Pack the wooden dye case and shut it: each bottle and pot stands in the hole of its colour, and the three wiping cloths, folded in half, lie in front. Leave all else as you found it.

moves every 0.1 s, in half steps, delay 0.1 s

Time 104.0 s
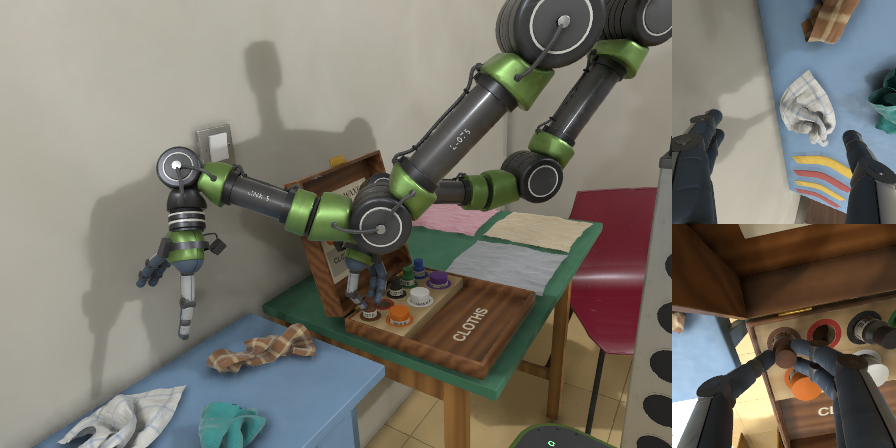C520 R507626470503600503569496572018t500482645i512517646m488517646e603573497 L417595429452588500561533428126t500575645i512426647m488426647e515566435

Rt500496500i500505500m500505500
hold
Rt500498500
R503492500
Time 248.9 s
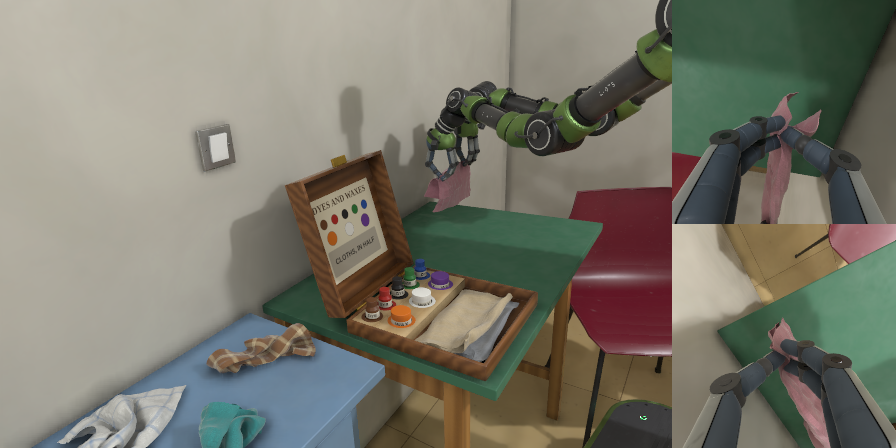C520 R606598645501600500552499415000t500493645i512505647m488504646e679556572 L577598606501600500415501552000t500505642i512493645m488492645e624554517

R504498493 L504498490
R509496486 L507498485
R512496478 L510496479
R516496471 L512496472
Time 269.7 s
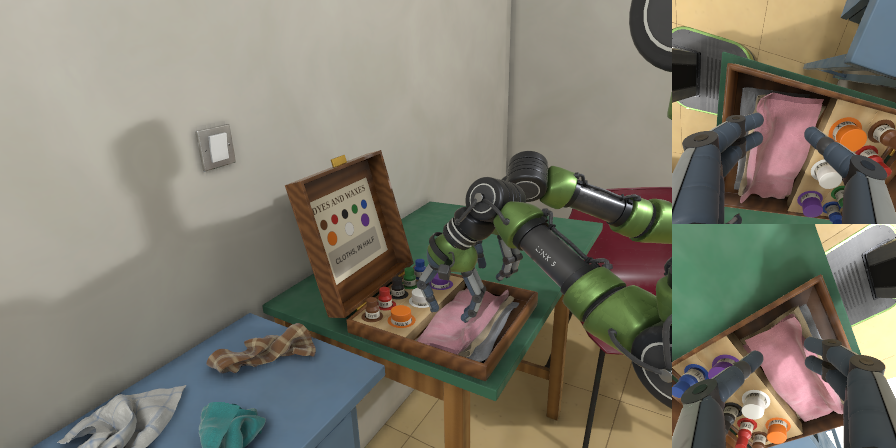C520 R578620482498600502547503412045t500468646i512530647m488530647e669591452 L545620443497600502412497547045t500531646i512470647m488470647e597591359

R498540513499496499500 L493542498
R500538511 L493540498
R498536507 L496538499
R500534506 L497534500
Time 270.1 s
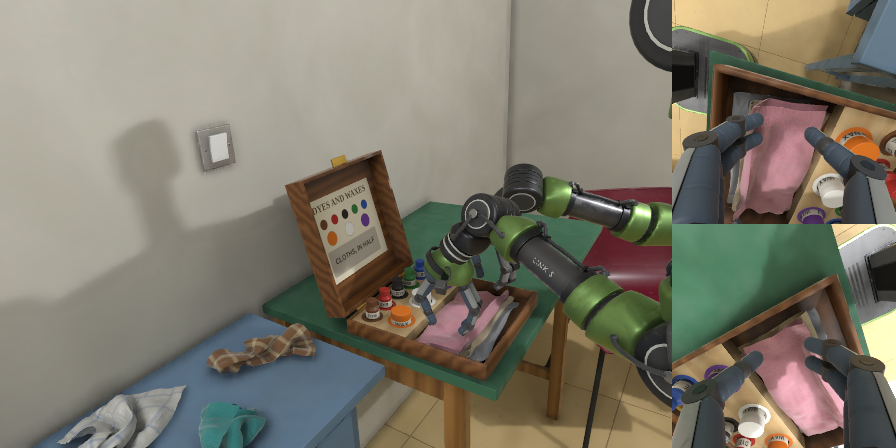C520 R577627484499600501549502413045t500468646i512530647m488530647e670591452 L544628443498600501412498547045t500531646i512470647m488470647e598591358

R500532503 L499530499499500499500
R500528503 L500528500
R500524500500498500500 L500524500
R500520500 L500522500
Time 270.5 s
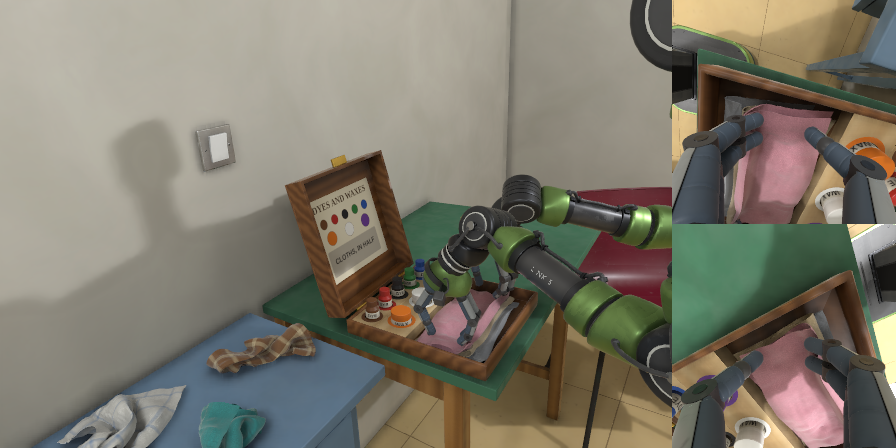C520 R577633484499600501549502413045t500468646i512530647m488530647e670591452 L544633443499600501412499547045t500531646i512470647m488470647e598591358

R501516499 L500514500
R501510499 L501510499
hold
hold
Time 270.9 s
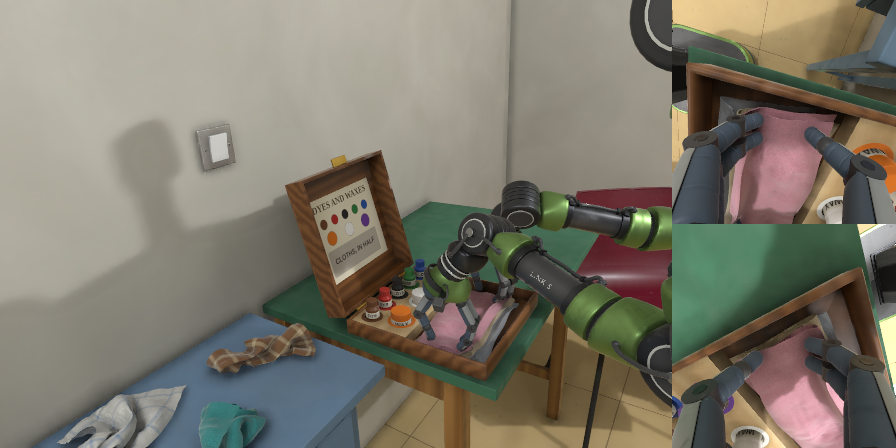C520 R577635484499600501550502413045t500468646i512530647m488530647e670591452 L543635443499600501412499547045t500531646i512470647m488470647e598591358

R500500500
hold
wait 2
R503496500 L501496499
R503492500 L501492499
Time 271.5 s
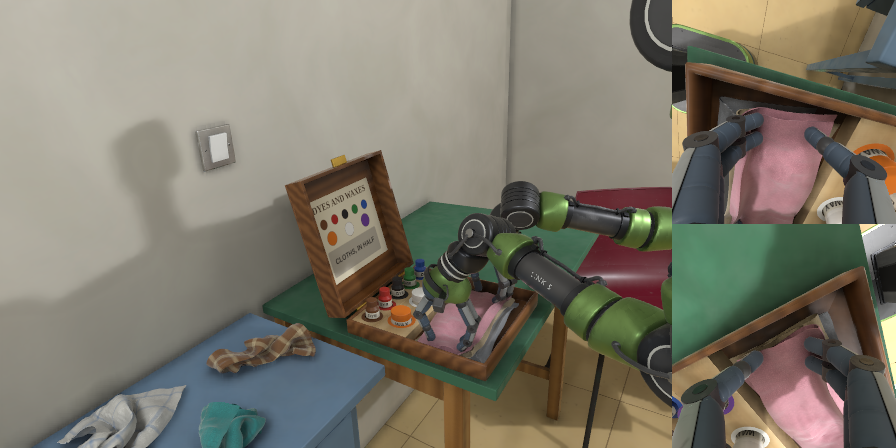C520 R577635485499600501550502413045t500468646i512530647m488530647e670591452 L543635443499600501412499547045t500531646i512470647m488470647e598591358

R501484499 L501486499
R501476499 L501478499
R500468497 L501468499501500501500
R499460499501500501500 L500460497
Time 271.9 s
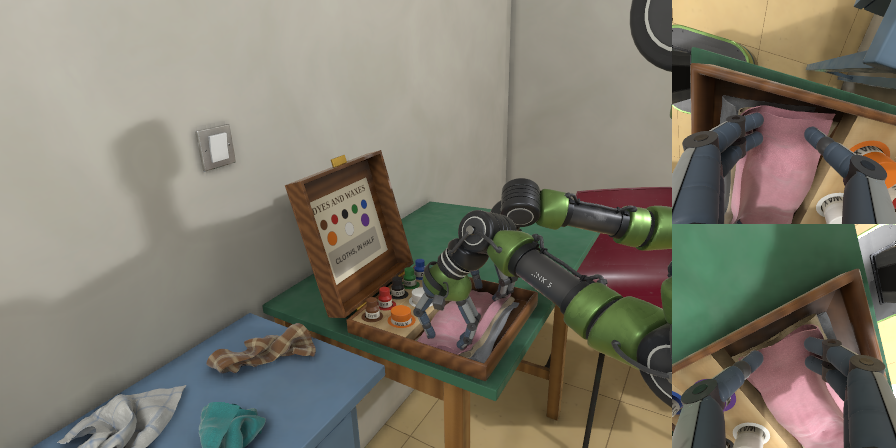C520 R577632485499600501550502413045t500468646i512530647m488530647e670591452 L543633443499600501412499547045t500531646i512470647m488470647e598591358

R497456500 L499454496
R494452500501498501500 L499452493501498501500
R494448500501496501500 L499448493
R493446498503496503500 L497448491503496503500
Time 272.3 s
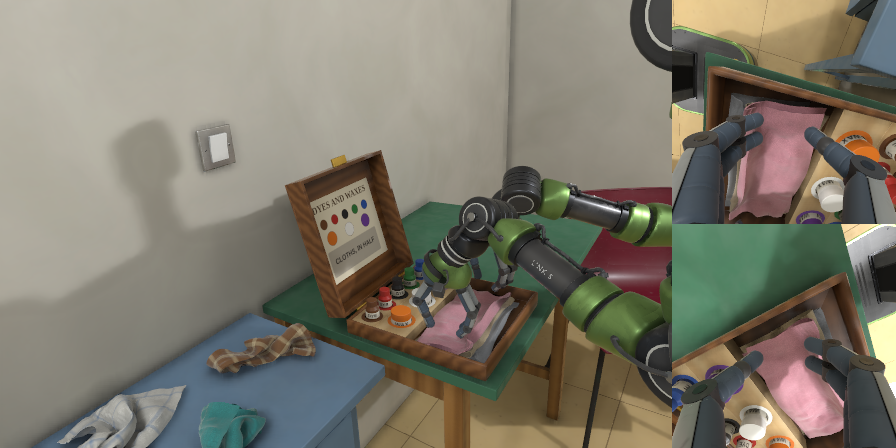C520 R576625485498600502550503414045t500468646i512530647m488530647e668591452 L543625443498600502412497547045t500531646i512470647m488470647e598591359

R494448500 L497450491503496503500
R494454500503498503500 L497454491
R494464500501498501500 L499464493501498501500
R496476499501498501500 L499476496
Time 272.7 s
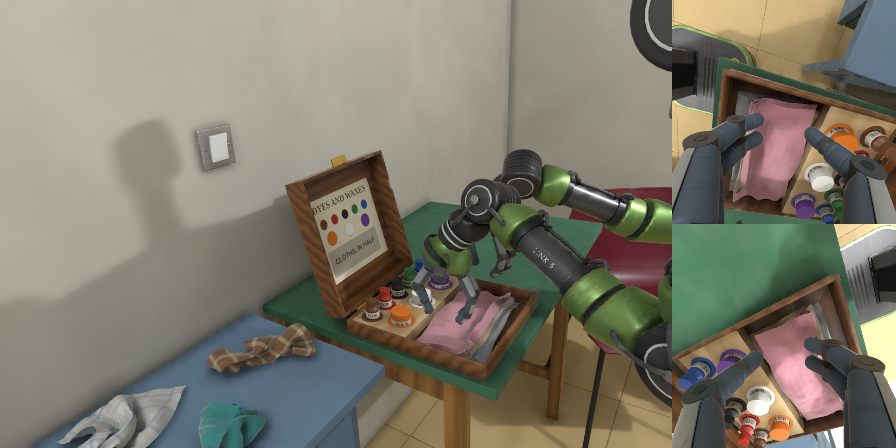C520 R575617485496600503552505414045t500468646i512530647m488530647e665591453 L542617441496600503411495545045t500531646i512470647m488470647e597591360

L500488497
L501494499
R503498500
hold
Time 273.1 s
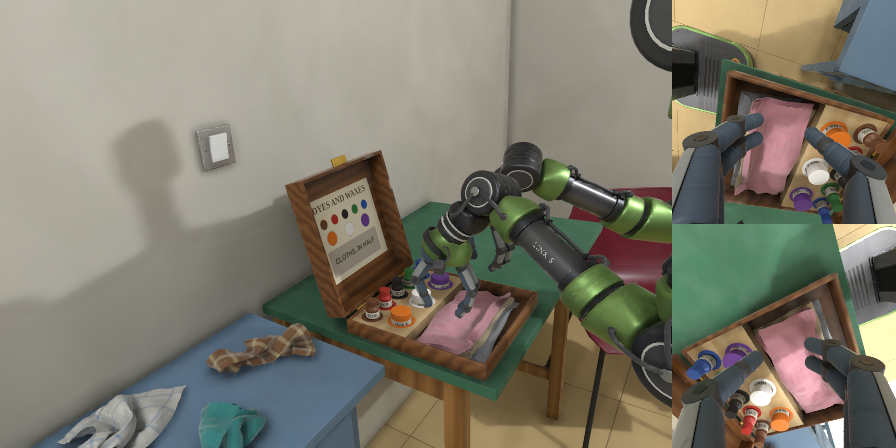C520 R574614485496600504552505415045t500468646i512530647m488530647e665591453 L542614441496600503411495545045t500531646i512470647m488470647e597591360

hold
R497494500 L500498497
R496488501t500501500 L499496496501498501500
R489476503501498501500 L496492490501496501500
R483464505503496503500i500499500m500499500 L493488487501496501500
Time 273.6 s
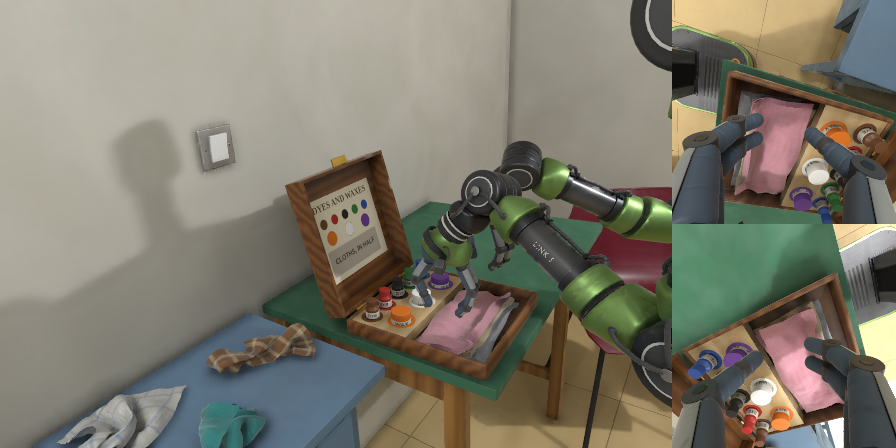C520 R574613485496600504552505415044t500469646i512530647m488530647e663591453 L542614441496600504411495544045t500531646i512470647m488470647e598591360

R472448508504496504500 L490484481501494501500
R466434511504494504500t500502499m500498499 L488482479501494501500
R460422514506494506500t500501500i500499500 L485478476503494503500
R457416513506492506500 L482476473503492503500
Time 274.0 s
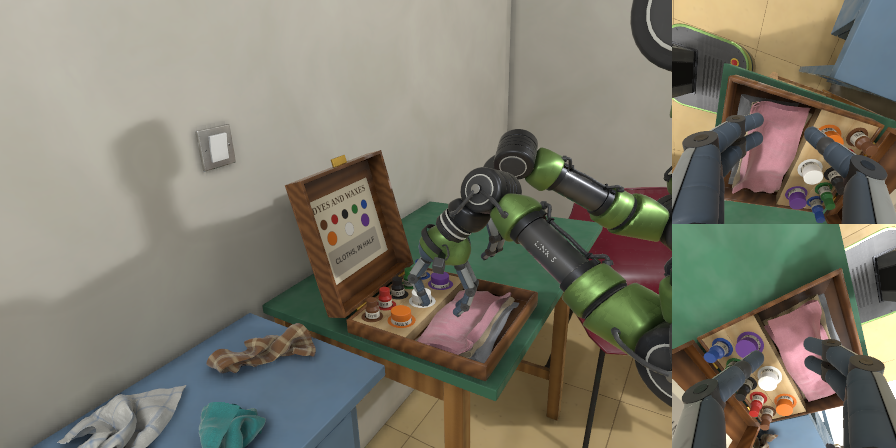C520 R569605487494600506555508417042t500470645i512529647m488529647e655591455 L540612438495600505409494541045t500531646i512470647m488470647e598591359

R455412513507492507500t500504499i500496499m500497499 L481474471503492503500
R455410513506492506500t500501500i500499500m500501500 L481474471503492503500
R453412515506494506500t500505499i500495499m500496500 L481474471503492503500
R452414516504494504500t500500501i500499500m500499500 L483474471503492503500
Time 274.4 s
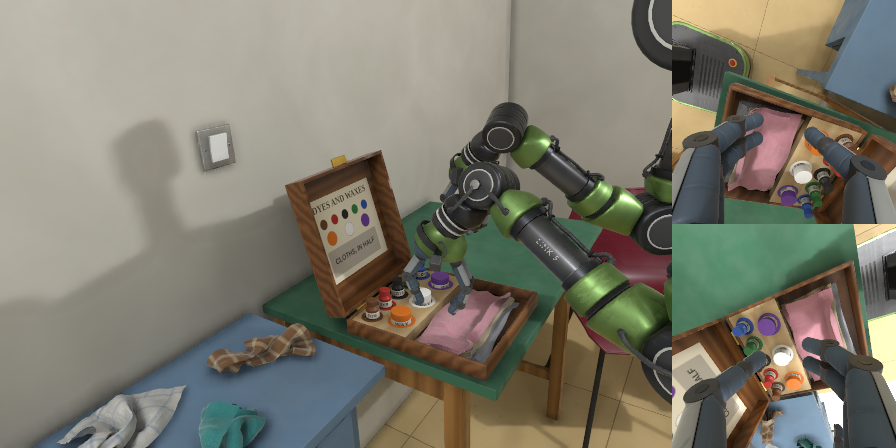C520 R560588490489599509558514420038t500472645i512527647m488528646e642589457 L536607433493600506407491537045t500531646i512470647m488470647e600591358

R447416518504492501500t500504499i500496499m500497500 L482474470503492503500
R443418519503490500500t500499500i500501500m500501500 L482476470503492503500
R440420519501490499500i500500501m500500501 L481476471503490503500
R439422520499492499500t500499501i500501501 L481476471503490503500
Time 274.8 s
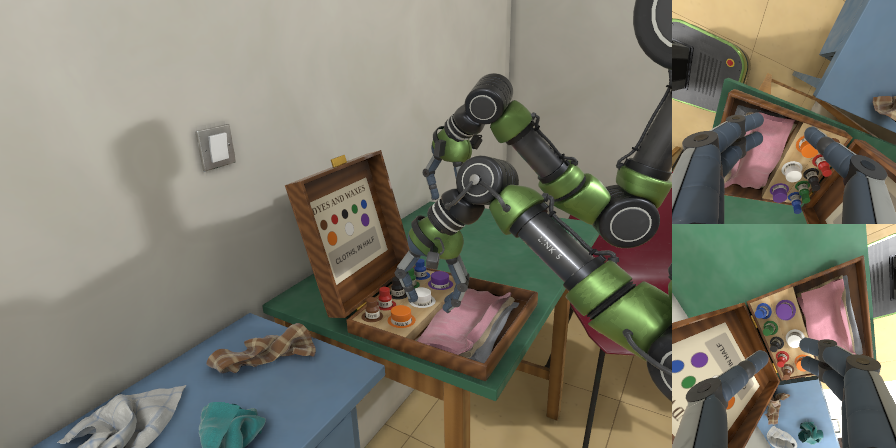C520 R551576493489599510562515423034t500474645i512525646m488526646e626583461 L533603428492599508406490532045t500531646i512470647m488470647e601590358

R436424520497492497500t500504500i500497500m500497500 L481476471503490503500
R435426522496490496500t500502501i500498500m500498500 L481480469501490501500
R433426523497490494500t500505499i500494499m500495499 L481482469503490500500
R433426523497490494500t500501500i500499500m500499500 L481482469503490500500
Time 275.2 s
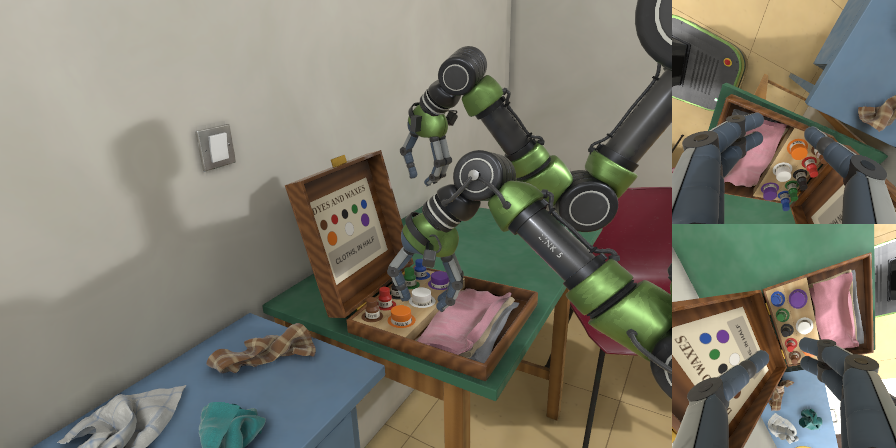C520 R540563496491599508566512426031t500476645i512524647m488525647e609574466 L529600423490599509404488526045t500531646i512470647m488470647e601590359

R433428523497490494500t500499500 L478484469503490503500
R433432526496490496500t500499500 L478484469503490503500
R430440529494492494500 L479486467501488501500
R427450531493492493500 L479488467503488500500
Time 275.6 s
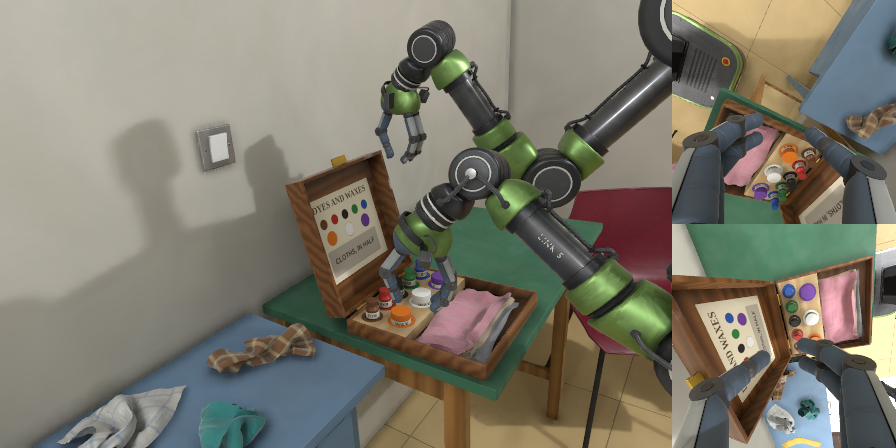C520 R528551500494600505571508430030t500476645i512523647m488523646e596561471 L525597418489599510403487521045t500531646i512470647m488470647e602590359

R423464536492494491500 L479490467503488500500
R420476538492494491500 L476490467503488500500
R419488543490494490500 L476490467501488501500
R419498543489494489500 L476488467501488501500
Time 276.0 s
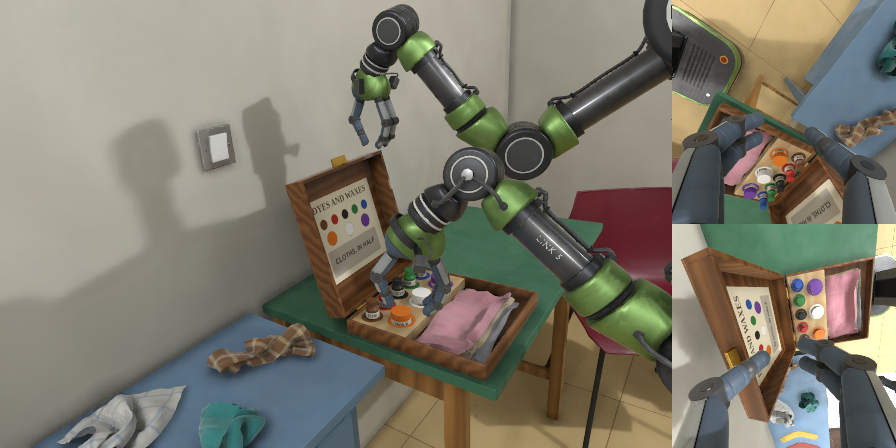C520 R514545506500600500573500432030t500476645i512523647m488523647e586547477 L521596413488599511402487513045t500531646i512470647m488470647e602591361

R422504543489494489500 L479490467501490501500
R427506540490496490500 L482490470503490500500
R444508532493496493500 L485492476503492500500
R461508521496498496500 L489492480501492501500
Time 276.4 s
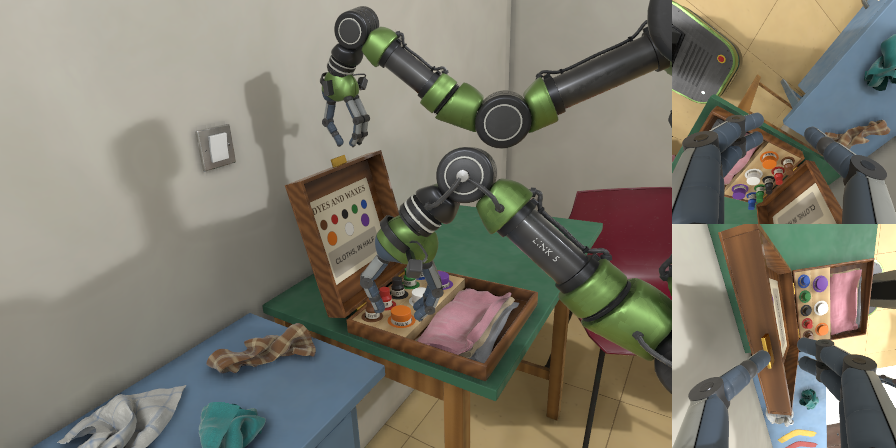C520 R501546513508599494575490435030t500476645i512523647m488523647e579532482 L517594407487599512401487507045t500531646i512470647m488470647e602591362

R481508510 L492494486
R493506504 L496496490500496500500
R501504501
hold
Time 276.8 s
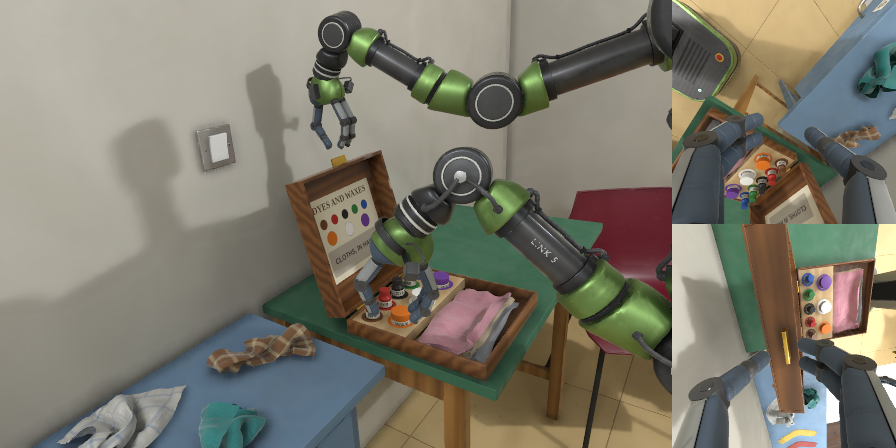C520 R497547515510599493575488436030t500476645i512523647m488523647e578528483 L515593405487598512401486504045t500531646i512470647m488470647e601591363

hold
hold
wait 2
R506498500 L504498501
hold
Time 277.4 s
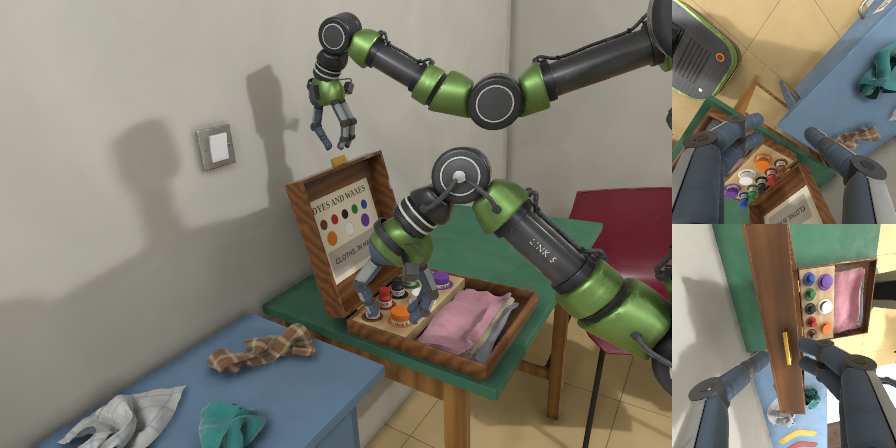C520 R497548515509599493575488435030t500476645i512523647m488523647e579529483 L515593405487598512401487503045t500531646i512470647m488470647e601591363

hold
hold
R503500497
R503502497500498500500t500499500
R504508493t500505499i500496499m500496499
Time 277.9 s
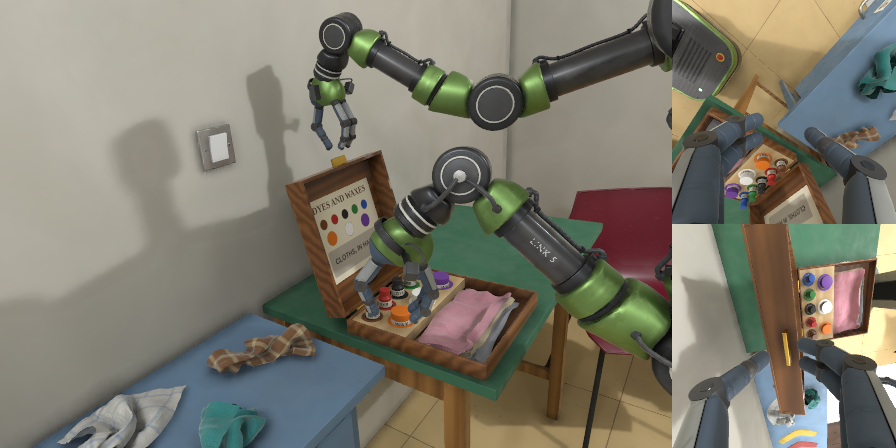C520 R497548515509599493576488436030t500476645i512523647m488523647e579529483 L515593405487598512401487504045t500531646i512470647m488470647e601591363

R504512490500496500500t500502500i500497500m500497500
R504516487500494500500t500503499i500497499m500497499
R503518489t500508497i500493498m500493498
R504520490t500499500i500500501m500500501
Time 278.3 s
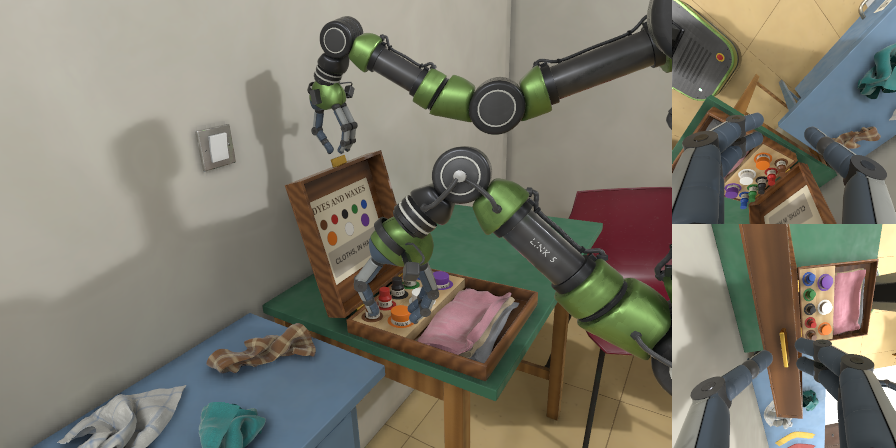C520 R497550514510599493577488438022t500480644i512519646m488520646e579531482 L515593405487598512401487504045t500531646i512470647m488470647e601591363

R506522494499498501500t500504499i500496499m500497499
R506518497t500498502i500500501m500500501
R504516499t500501502i500498501m500497501
R504512499500500500500t500499502i500502501m500501501
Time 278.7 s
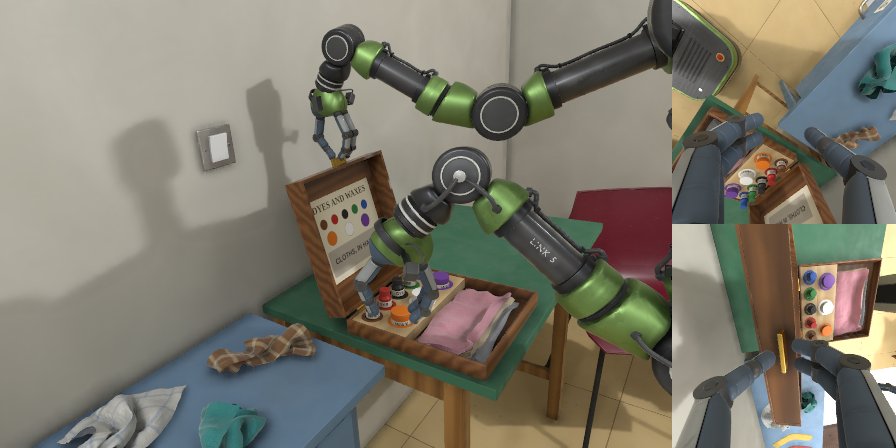C520 R498554513509599493578488438019t500481645i512517646m488518646e580534481 L515593405487598512401487504045t500531646i512470647m488470647e601591363

R504508499t500504499i500496499m500496499
Rt500502500i500499500m500499500
Rt500506498i500495499m500495499
Rt500511496i500491497m500491497
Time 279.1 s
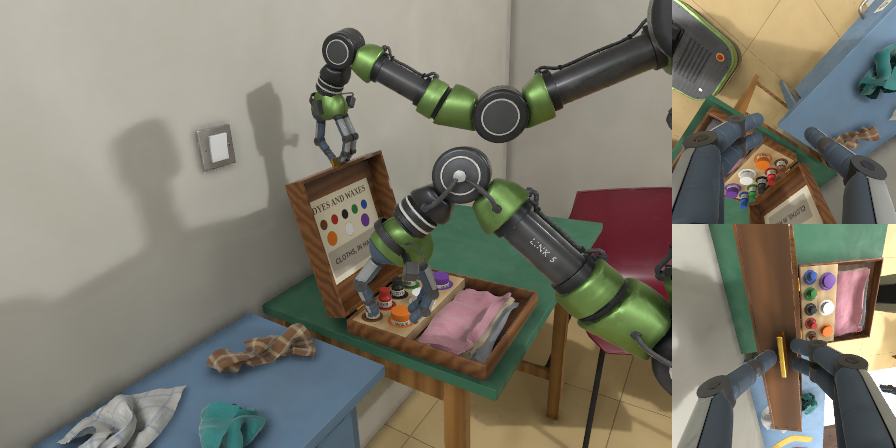C520 R498555513510599493578488438014t500484645i512515646m488515646e581535481 L515593405487598512401487504045t500531646i512470647m488470647e601591363

Rt500499501i500501501m500501501
Ri500503501m500503501
Rt500493503
R504500499
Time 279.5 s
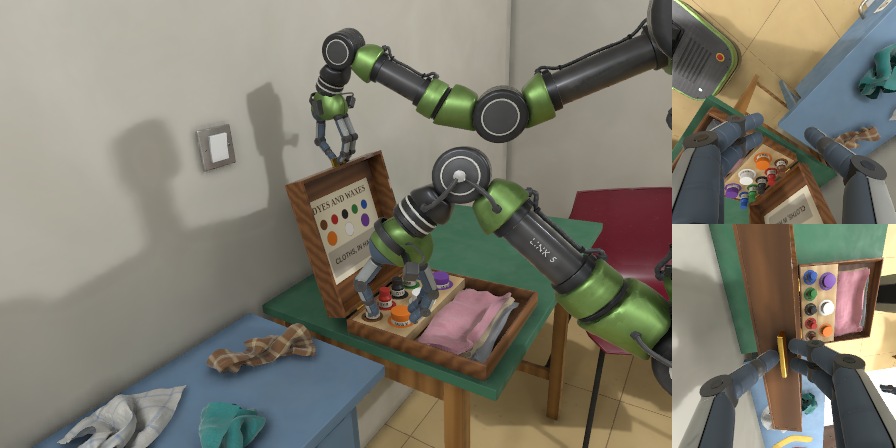C520 R498555513509599493578488438014t500484645i512515646m488515646e581535481 L515593405487598512401487504045t500531646i512470647m488470647e601591363

R504504499t500499500
Rt500506499i500495500m500496500
R504502499i500495500
Rt500505500m500496500
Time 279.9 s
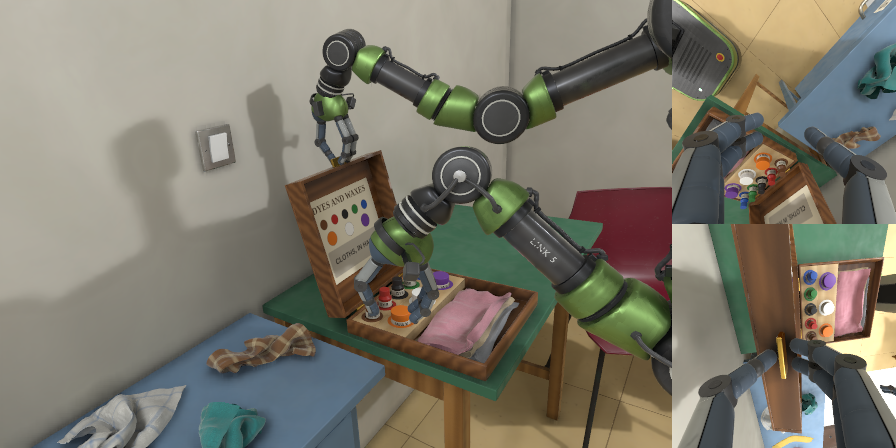C520 R498556513509599493578488438009t500487645i512513647m488513646e581535481 L515593405487598512401487504045t500531646i512470647m488470647e601591363

Rt500504500i500495500m500495500
Rt500499500i500495500
Ri500495500m500495500
Ri500499500m500495500
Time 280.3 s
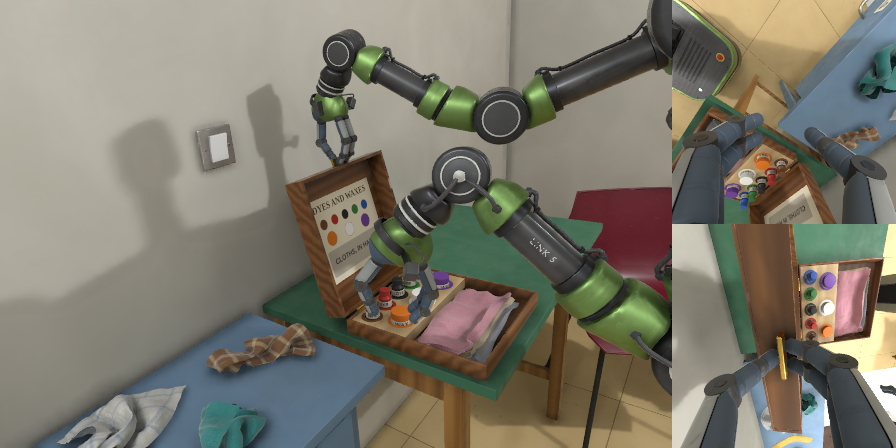C520 R498556513509599493578488438005t500487646i512508647m488509647e581535481 L515593405487598512401487504045t500531646i512470647m488470647e601591363

Rt500501500i500499500m500498500
Rt500506498i500497499m500498499
Rt500511496i500493497m500495497
Rt500514494i500490496m500492496
Rm500491496
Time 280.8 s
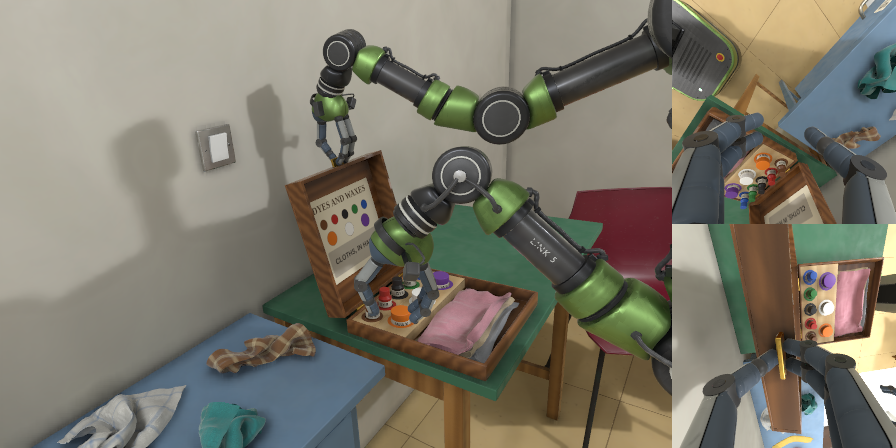C520 R498556513510599493578488438002t500488645i512507647m488508646e581535481 L515593405487598512401487504045t500531646i512470647m488470647e601591363

Ri500490496
Rm500491496
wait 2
R506498497
R509496494501500501500
R514494492503500503500
R520492486504500504500
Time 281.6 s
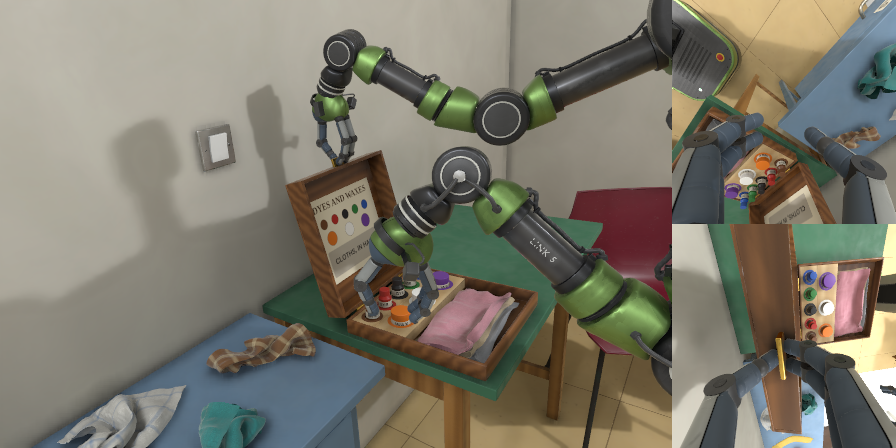C520 R499556512509599493578489438001t500489645i512507646m488507646e581537480 L515593405487598512401487504045t500531646i512470647m488470647e601591363

R527490482504500507500
R533488476506500509500
R537488472507500510500
R541488471510500510500
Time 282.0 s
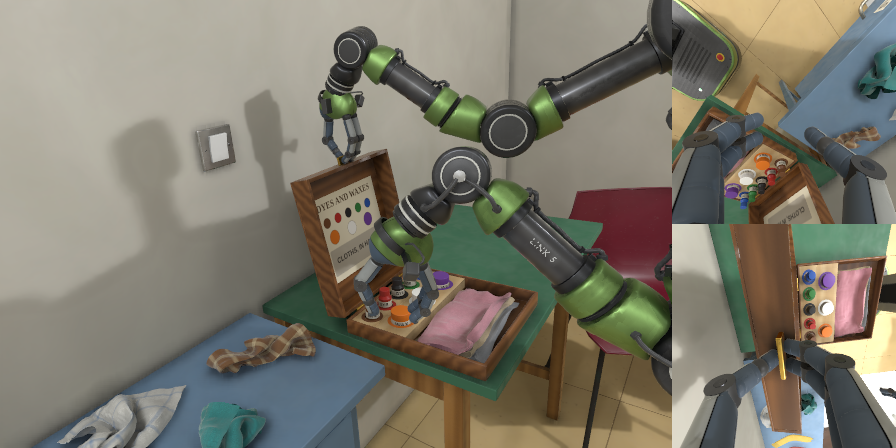C520 R503554509504600496578494438001t500489645i512507647m488507646e584544478 L515593405487598512401487504045t500531646i512470647m488470647e601591363

R543490470508500511500
R544490468508500511500
R544490468508500511500
R544492468510500510500
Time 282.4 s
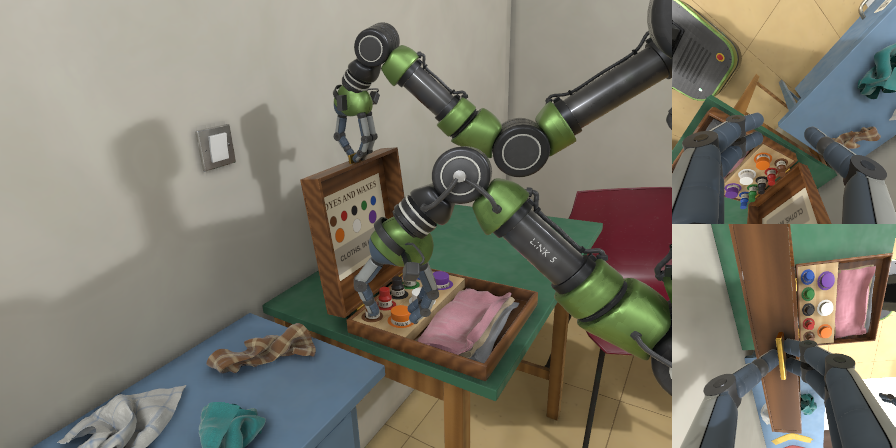C520 R510553503497600502578503438001t500489645i512507647m488507646e589553474 L515593405487598512401487503045t500531646i512470647m488470647e601591363

R543494467510500510500
R543494467508500511500
R544496468508500511500
R544496468508500511500
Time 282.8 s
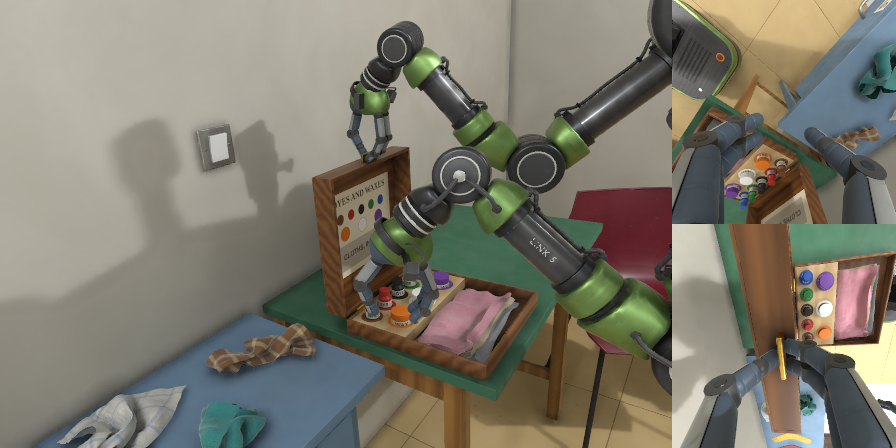C520 R517552498491599507578512438001t500489645i512507647m488507646e595561469 L515593405487598512401487504045t500531646i512470647m488470647e601591363

R544498468510500510500
R544500468508500511500
R544500468508500511500
R544502468508500511500
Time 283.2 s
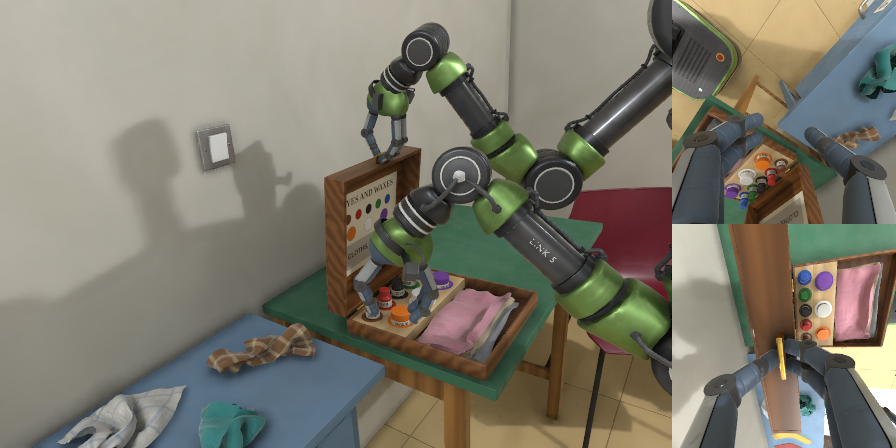C520 R524553492483598513577521439001t500489645i512507647m488507646e601567465 L515593405487598512401487504045t500531646i512470647m488470647e601591363

R540502469510500510500
R537504472508500509500
R533502476507500507500t500511495i500489495
R529502481504500507500
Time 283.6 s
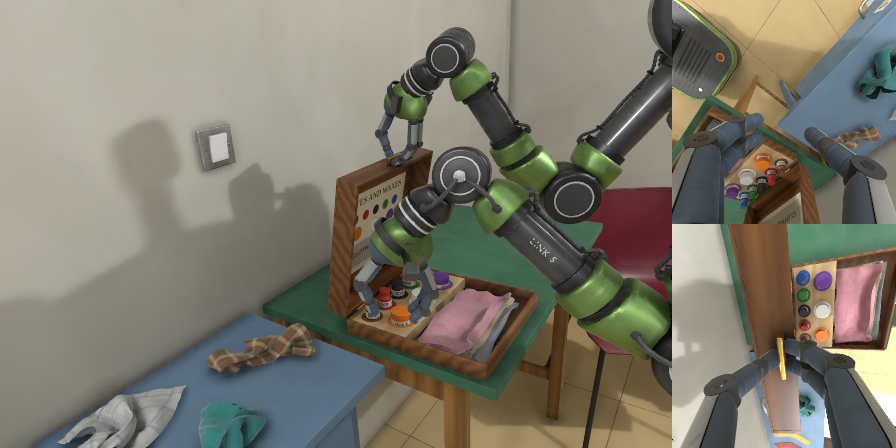C520 R529554488479596518575528440001t500489645i512507647m488507646e607573461 L515593405487598512401487504045t500531646i512470647m488470647e601591363

R520500486
R514500492503500503500
R509498494
hold
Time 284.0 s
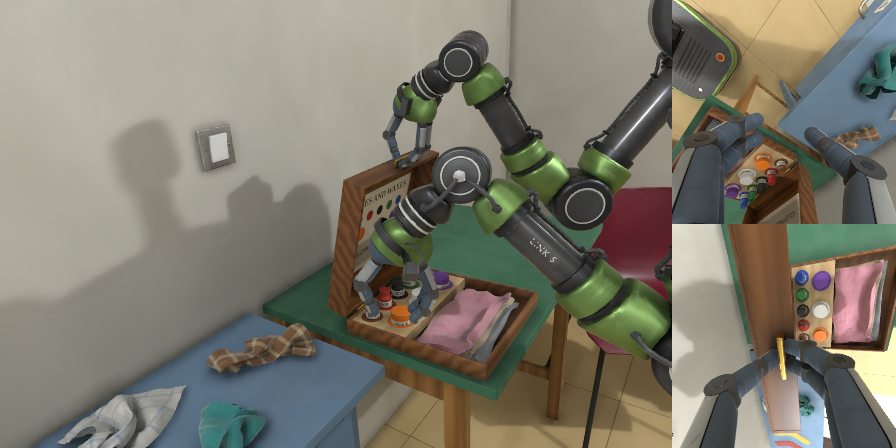C520 R531554486476595519575530441001t500489645i512507647m488507646e610575459 L515593405487598512401487504045t500531646i512470647m488470647e601591363

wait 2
R506496497
R507498496500500503500
R513498493501500504500
R516500490
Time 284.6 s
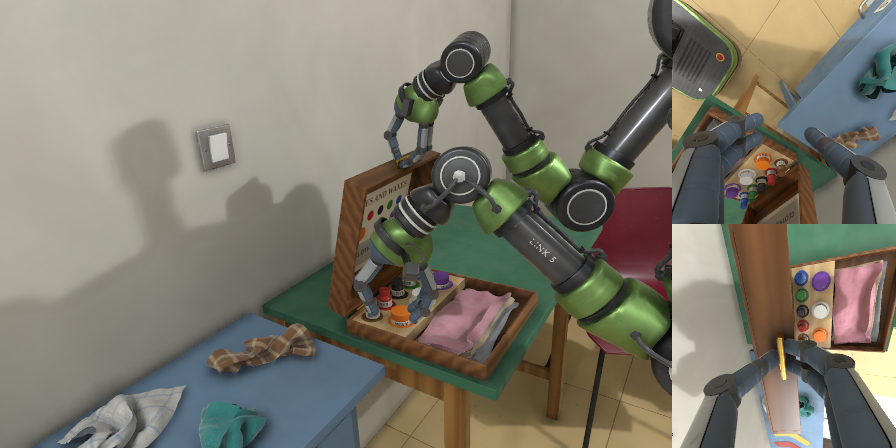C520 R532554486476595519574531441001t500489645i512507647m488507646e611576459 L515593405487598512401487504045t500531646i512470647m488470647e601591363

R521502485504500504500
R526504483506500506500
R531506478507500507500
R534508475507500510500
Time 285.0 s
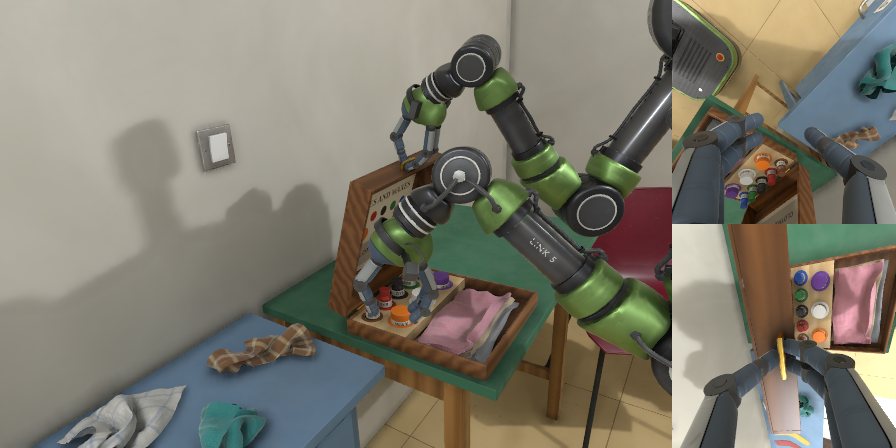C520 R535556483473594522573535442001t500489645i512507647m488507646e615579457 L515593405487598512401487504045t500531646i512470647m488470647e601591363

R537510472508500511500
R541512471508500511500
R543514470508500511500
R543516470508500511500
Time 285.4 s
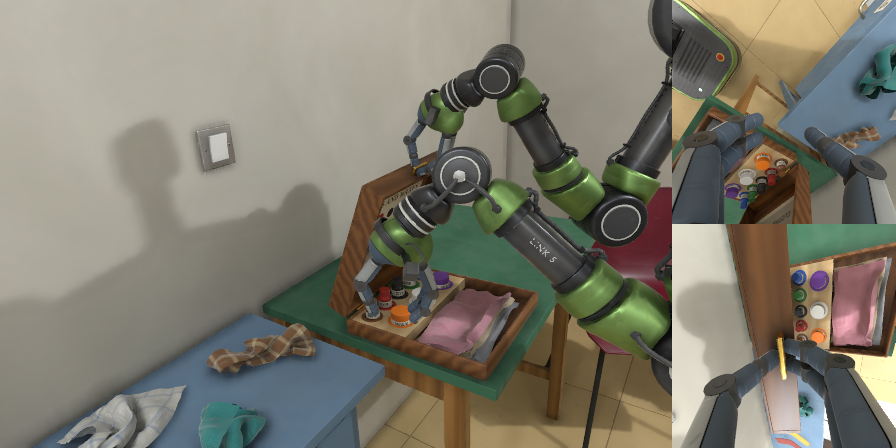C520 R541558478467591526571542444001t500489645i512507647m488507646e625583453 L515593405487598512401487504045t500531646i512470647m488470647e601591363

R540516469510500513500
R540518469511500511500
R540518469510500510500
R541520471508500511500
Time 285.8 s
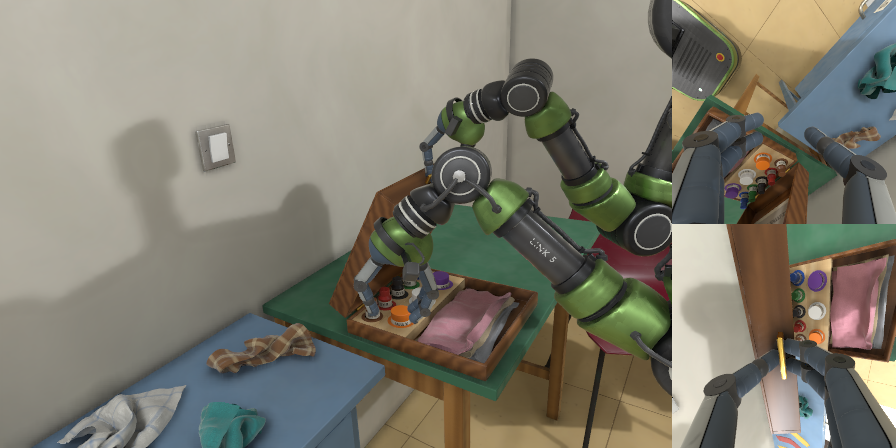C520 R547562474461586532568550447001t500489645i512507647m488507646e637588451 L515593405487598512401487504045t500531646i512470647m488470647e601591363

R539522471508500511500
R539522471508500511500
R539524471508500511500
R537524472508500511500
